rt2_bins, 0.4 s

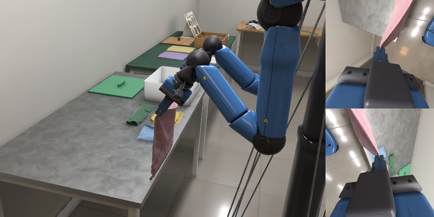R 409 -136 1137, 53 -1 -85, 85 -2 53, 2. L 415 135 1138, 53 -1 -85, -85 2 -53, 2. Base. Camera 117 1211 1612, 24 -89 -38, -96 -28 4

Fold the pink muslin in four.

0 123 129 120 128 128 128 241 122 130 120 128 128 128 240 128 128 128
